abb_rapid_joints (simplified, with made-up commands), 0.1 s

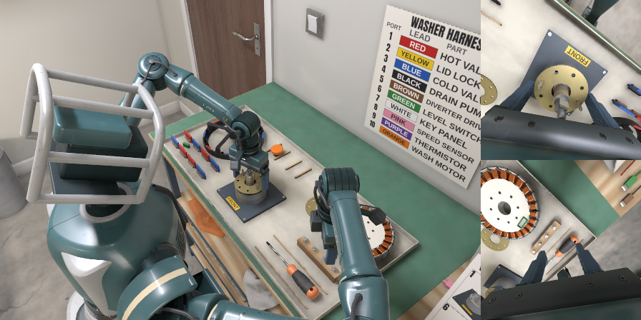R joints 117 55 -104 112 -72 92 -89, 408 -234 156, 0 1 -100, -58 -82 -1, 56. L joints 118 30 -121 107 -70 69 -95, 429 119 73, 0 0 -100, -33 94 0, 97. Torso joints 337. Base. Camera 19 -561 878, 36 65 -67, 83 -55 -7
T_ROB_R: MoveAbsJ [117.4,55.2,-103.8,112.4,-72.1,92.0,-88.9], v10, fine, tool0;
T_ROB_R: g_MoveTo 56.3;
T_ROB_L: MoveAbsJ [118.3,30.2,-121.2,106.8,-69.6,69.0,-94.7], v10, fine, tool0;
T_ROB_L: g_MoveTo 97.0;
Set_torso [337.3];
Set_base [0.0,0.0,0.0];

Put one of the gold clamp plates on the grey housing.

T_ROB_L: MoveAbsJ [117.9,30.2,-121.4,107.0,-70.3,68.3,-94.5], v40, fine, tool0;
T_ROB_L: g_MoveTo 87.1;
Set_base [-0.1,0.2,0.0];
